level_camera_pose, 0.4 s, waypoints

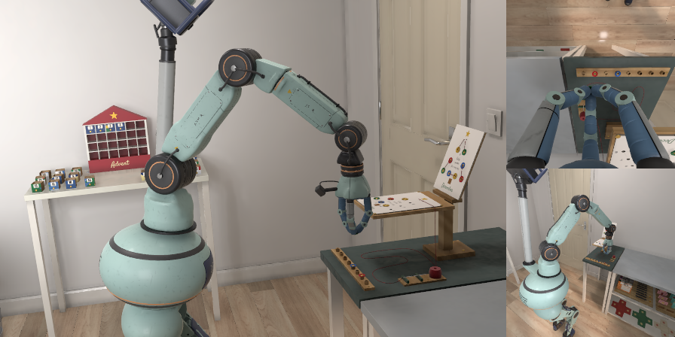R 233 552 1517, 0 100 0, 35 0 94, 3, tips 0 -9 147, 9 4 147, -9 5 147. Base. Camera 1517, -2 24 97, 100 7 0
R558638629500600500535500594003t500500500i500500500m500500500 B500500500

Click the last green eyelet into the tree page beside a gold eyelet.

R569625640500600500535500594000t500508495i488493493m512493493
